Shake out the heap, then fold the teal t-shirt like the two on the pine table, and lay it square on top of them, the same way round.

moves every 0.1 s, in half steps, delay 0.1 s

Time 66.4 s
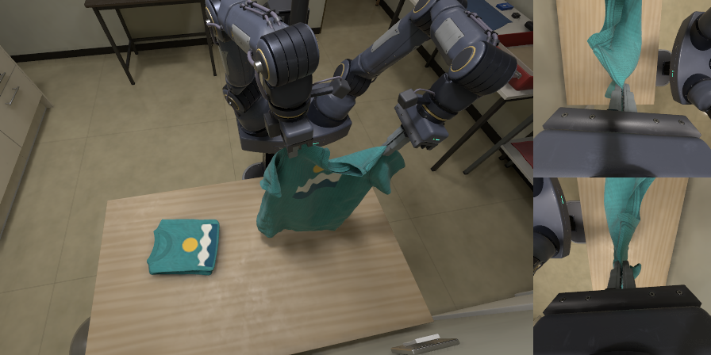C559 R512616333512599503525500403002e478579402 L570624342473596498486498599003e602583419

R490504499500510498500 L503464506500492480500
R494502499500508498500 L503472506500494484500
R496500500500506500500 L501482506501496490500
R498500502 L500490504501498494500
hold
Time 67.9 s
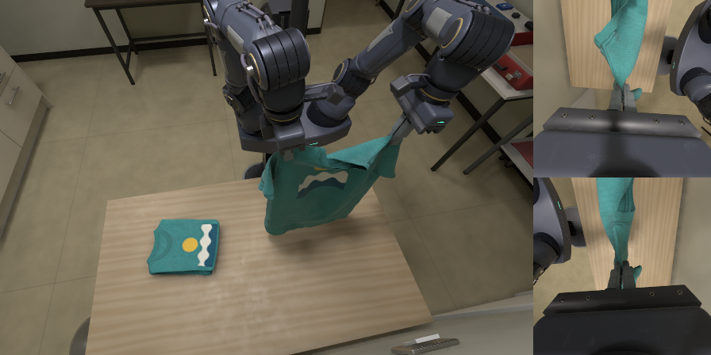C559 R511617332513599502519500402002e478579402 L570617343486599497481500598003e598583417

hold
hold
hold
hold
hold
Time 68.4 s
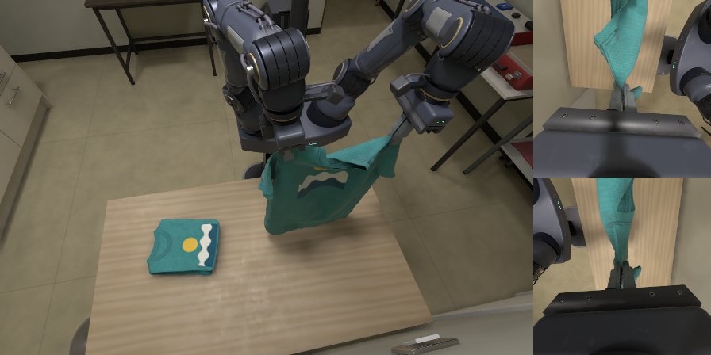C559 R511617332513599502519500402002e477579402 L570617343486599498481500598003e598583417

R498500502 L504498502
R496500502 L506498503
R494498501 L506498505
R494498501 L506498505
R494498501 L506500505
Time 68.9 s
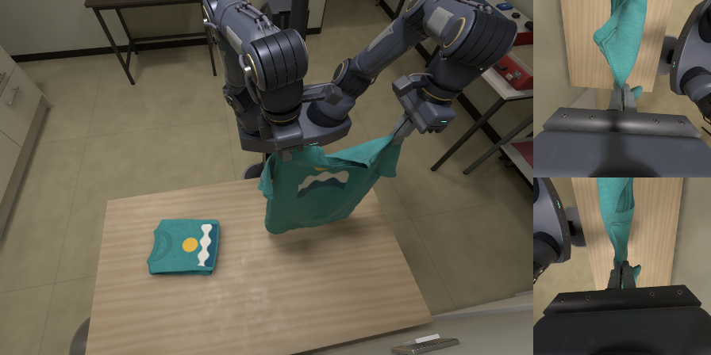C559 R510617332513599502519500402002e477579402 L572617344486599497481500598003e598583418

R494498501 L506500505
R494498503 L506498503
R494498503 L506498503
R494498501 L506498505
R494500501 L506498505
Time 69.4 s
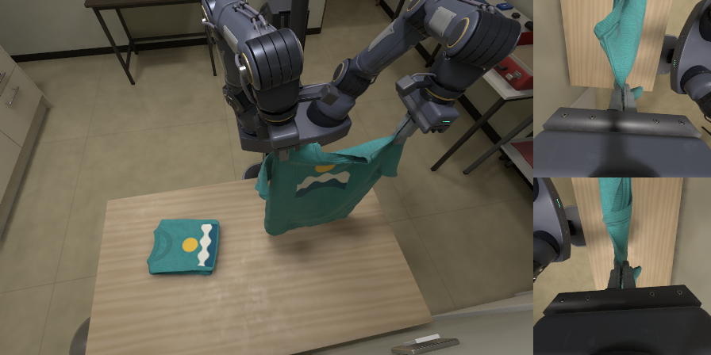C559 R509617331513599502519500402002e476579402 L573617344486599498481500598003e599583418

R494500501 L506498505
R494498501 L506498505
R494498501 L504498502
R494498501 L504500502
R494498501 L506500503
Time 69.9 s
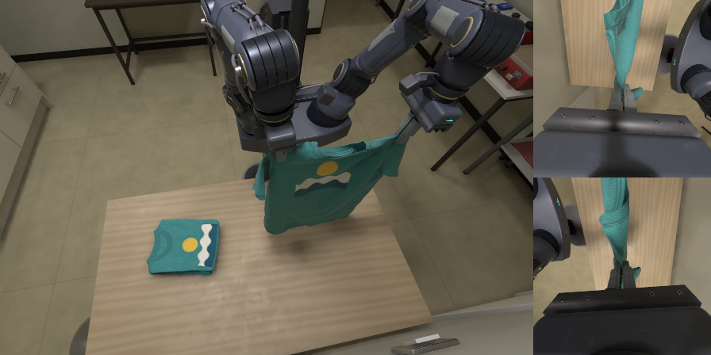C559 R507617331513599502519500402002e476579402 L574617344486599497481500598003e599583419

R494498501 L506498505
R494500501 L506498505
R494500501 L506498505
hold
hold
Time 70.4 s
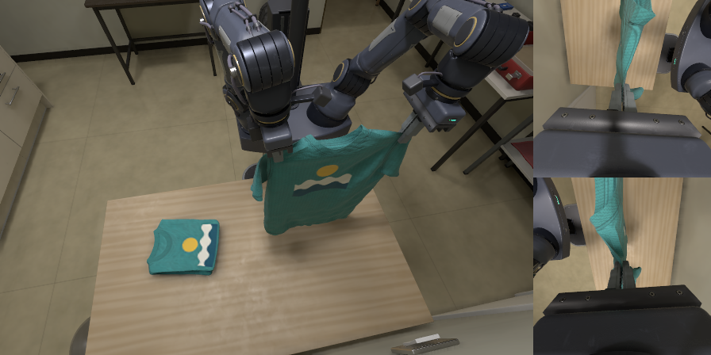C559 R506617331513599502519500402002e475579402 L576617344486599497481500598003e600583419

hold
R499494510500504500500 L497496510
R495474550500520500500 L487474549
R489456587500538500500 L479456584
R489464569500544500500 L483464571
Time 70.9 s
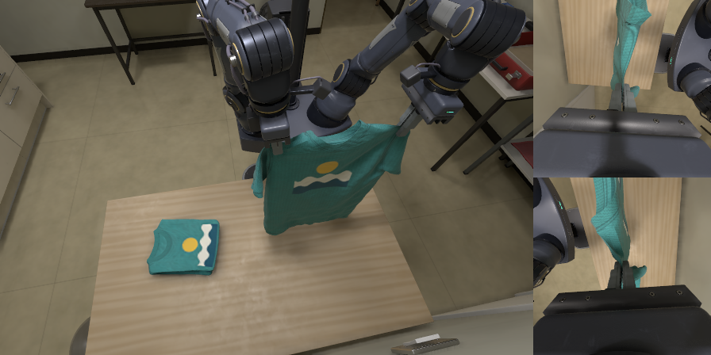C559 R505614337513599501509500400002e473577406 L574614351486599498481500598003e600581423

R497496510500542500500 L495496512
R519558409502526500500e556510443 L517558409
R532602346502510500500e590532388 L530604344
R522582380e561532410 L524582382
R503518474e510508483 L506516477
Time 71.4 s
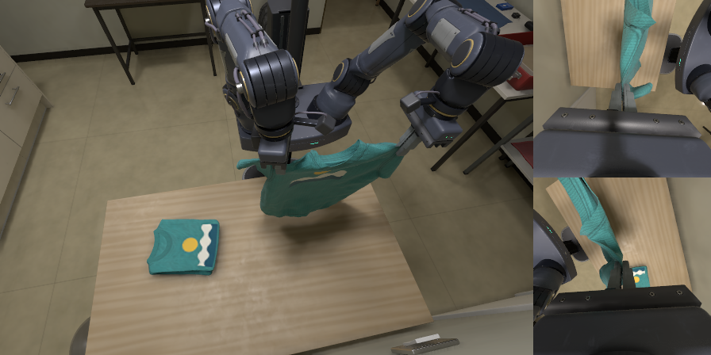C559 R508625322513599499483502401002e479579401 L577626336486599499481498598003e599585414

R482432597e457472572 L482432597
R469386666 L469388664
R475418624 L477418624
R493484525 L493484525
R520560405 L518560403
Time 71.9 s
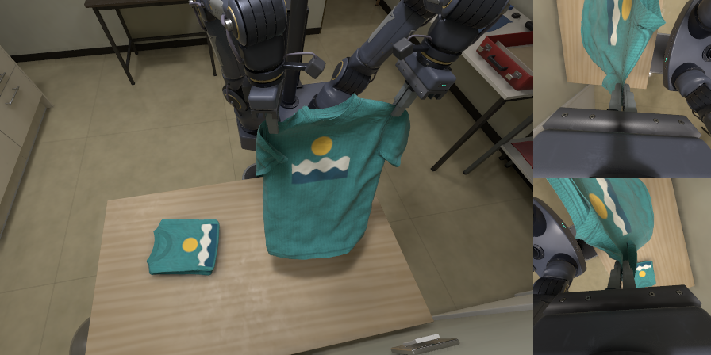C559 R504611344514599497484499401002e469576414 L573611357486599496481501598003e601579429

R532604340 L530604340
R522580384 L524580384
R502516478 L506516479
R482432597 L480434596
R469388664 L468388662
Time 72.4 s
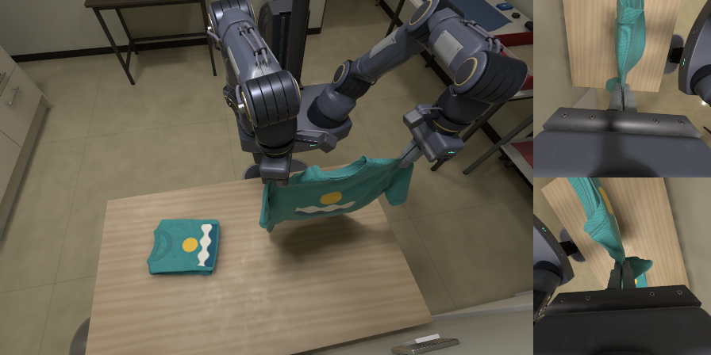C559 R507621328514599498484500401002e476578405 L576621342486599498481499598003e600583419

R476422618 L478422618
R493480527 L495480528
R512528443 L512528441
R519546409 L517546407
R512532437 L512534437
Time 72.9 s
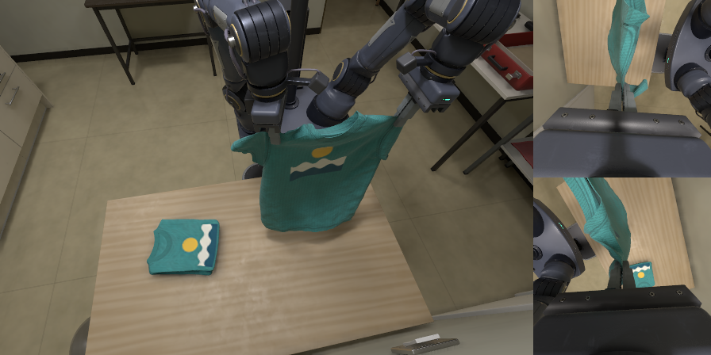C559 R506616333513599499484501401002e474577407 L575616347486599498481499598003e600582421

R502508482 L504510482
hold
hold
hold
hold
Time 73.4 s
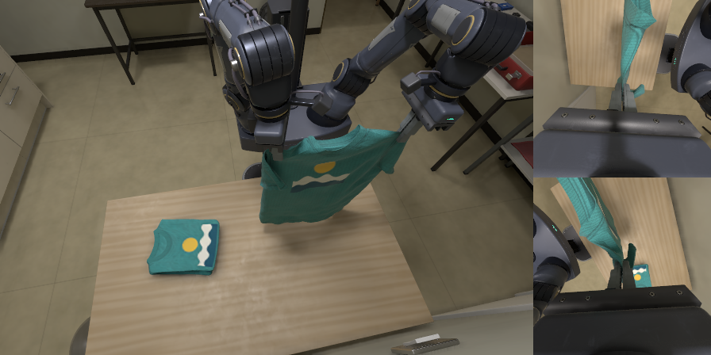C559 R506617331514599498484500401002e475577405 L575617345486599497481500598003e600582419

hold
R500498504
hold
hold
hold
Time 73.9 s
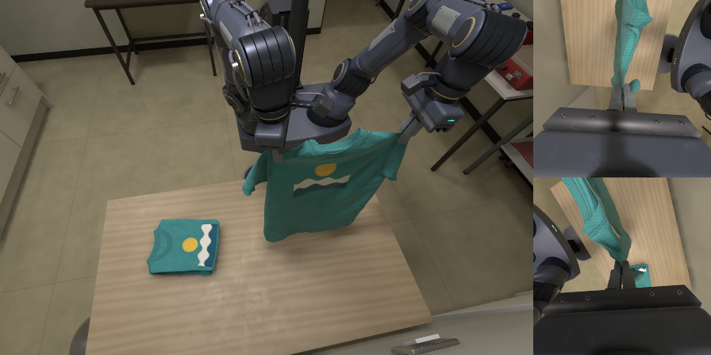C559 R506617331514599498484500401002e475578405 L575617344486599497481500598003e600582419

hold
hold
hold
hold
hold
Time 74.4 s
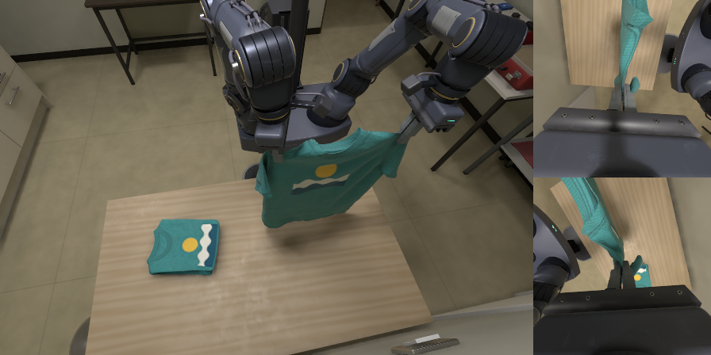C559 R506617331514599498484500401002e475578405 L575617344486599498481500598003e600582419

hold
hold
hold
hold
hold
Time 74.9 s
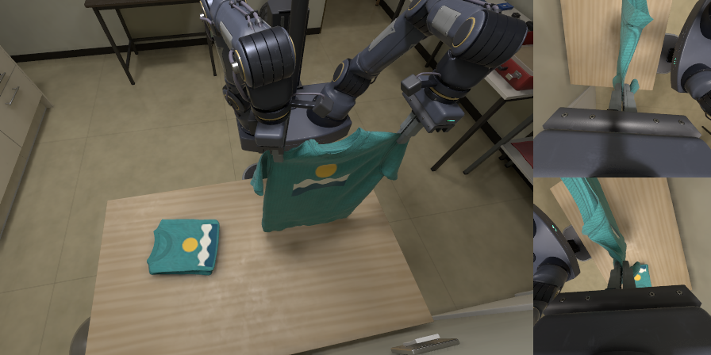C559 R506617331514599498484500401002e475578405 L575617344486599498481500598003e600582419

hold
hold
hold
hold
hold
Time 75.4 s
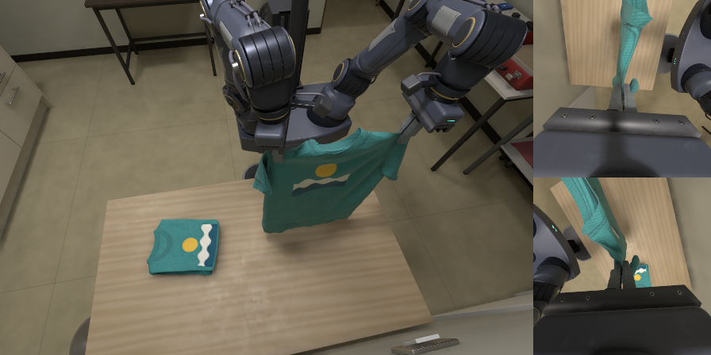C559 R506617331514599498484500401002e475578405 L575617344486599498481500598003e600582419

hold
hold
hold
hold
hold
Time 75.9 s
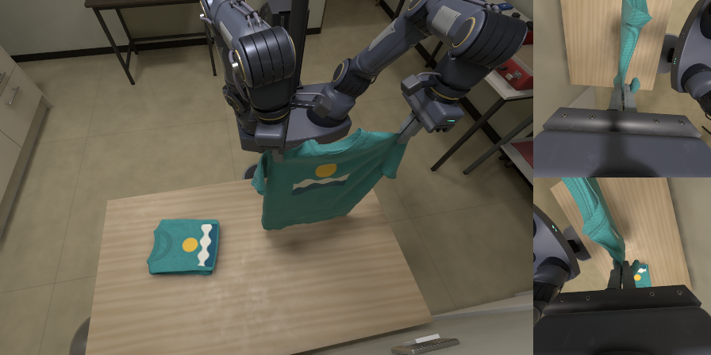C559 R506617331514599498484500401002e475578405 L575617344486599498481500598003e600582419

hold
hold
hold
hold
hold
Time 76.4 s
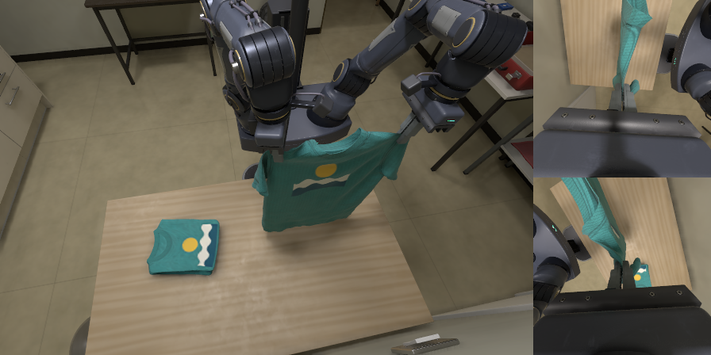C559 R506617331514599498484500401002e475578405 L575617344486599498481500598003e600582419

hold
hold
hold
hold
hold
hold
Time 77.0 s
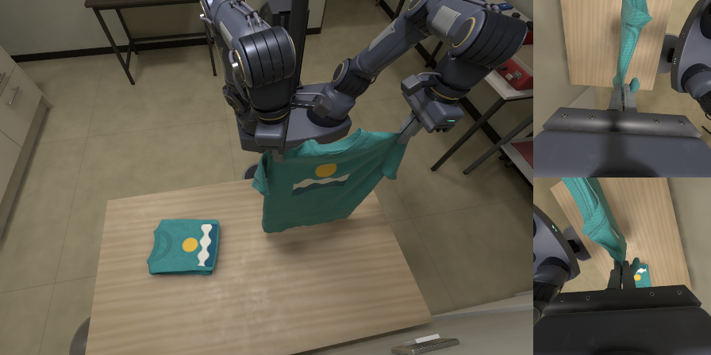C559 R506617331514599498484500401002e475578405 L575617344486599498481500598003e600582419

hold
hold
hold
hold
hold
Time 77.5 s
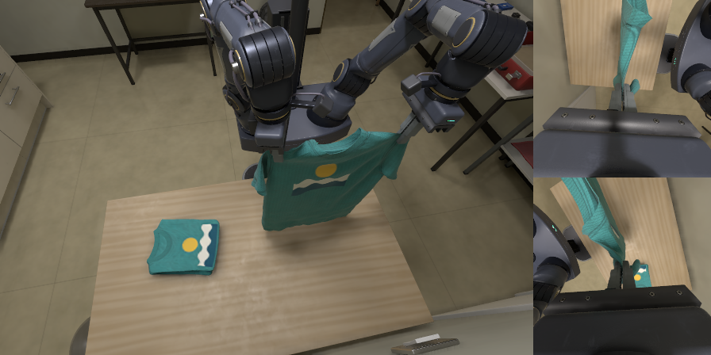C559 R506617331514599498484500401002e475578405 L575617344486599498481500598003e600582419

hold
hold
hold
hold
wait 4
R499498510 L499498510
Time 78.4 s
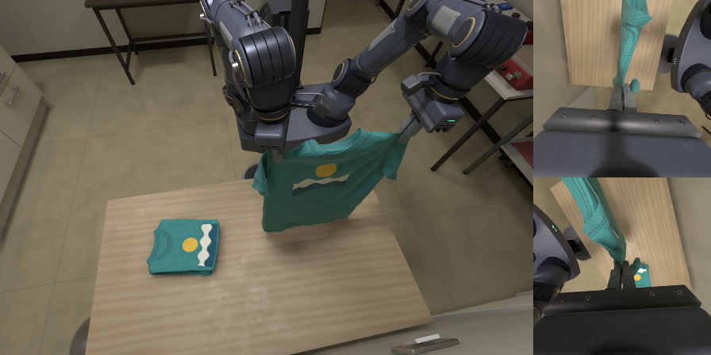C559 R506617331514599498484500401002e475578405 L575617344486599498481500598003e600582419

R496498518 L496498518
R495498528e492494521 L493498527
R493500533 L492500535
R492500539 L492500541
R491500545 L491500545
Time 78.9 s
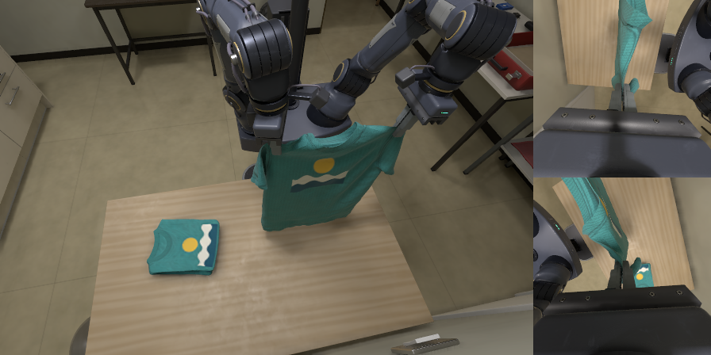C559 R505617338514599498484500401002e471576411 L574618351486599497481500598003e601580426

R491502549 L491502547
R491504547 L491502547
R491504545 L491502545
R489504547 L491504545
R489504547 L491506547
